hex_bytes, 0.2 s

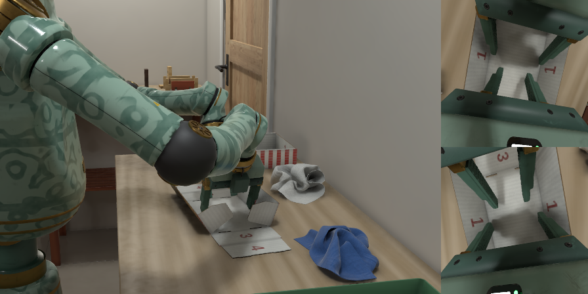R 18 415 1111, -14 91 40, 95 0 32, 94. L 4 401 1159, 13 91 -40, -95 0 -31, 47. Base. Camera 443, 0 25 97, 100 -1 0

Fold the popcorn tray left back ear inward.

7B88018638008008002467E17B6699800800800CA9800800800
